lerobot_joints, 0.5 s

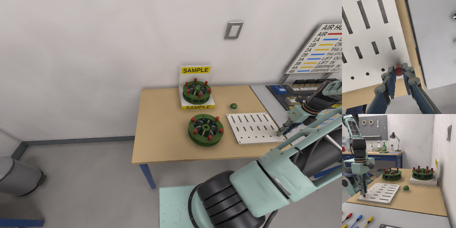R joints 71 50 22 79 -20 55 -44, 346 -499 857, 0 0 -100, -1 -100 0, 17. Torso joints 330. Base. Camera -2 130 1463, 65 -4 -76, -6 -100 0
{"j1.pos": 71.1, "j2.pos": 50.0, "j3.pos": 21.7, "j4.pos": 79.0, "j5.pos": -20.3, "j6.pos": 54.9, "j7.pos": -44.0, "grip.pos": 12, "t1.pos": 330.4, "forward.pos": 0.0, "left.pos": 0.0, "turn_left.pos": 0.0}

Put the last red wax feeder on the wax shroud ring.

{"j1.pos": 69.4, "j2.pos": 38.4, "j3.pos": 23.6, "j4.pos": 84.5, "j5.pos": -16.7, "j6.pos": 60.6, "j7.pos": -41.4, "grip.pos": 0, "t1.pos": 330.4, "forward.pos": -0.1, "left.pos": -0.1, "turn_left.pos": 0.0}
